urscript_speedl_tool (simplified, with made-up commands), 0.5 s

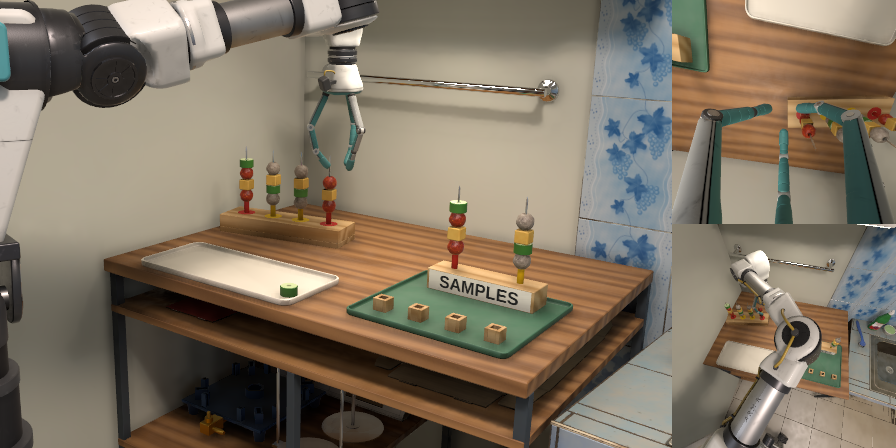R 18 309 1658, 1 100 0, -56 1 83, 43, tips 0 -28 199, 24 14 200, -24 13 199. Base. Camera 501, 1 26 97, 100 -2 0

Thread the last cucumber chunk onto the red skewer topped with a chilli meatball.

speedl(in_tool([0.157, -0.164, 0.081, 0.00, 0.00, 0.35]), a=5)
rq_move(193)
set_thumb([0.000, 0.000, 0.000])
set_index([0.000, 0.000, 0.000])
set_middle([0.000, 0.000, 0.000])
set_base([0.000, 0.000, 0.000])
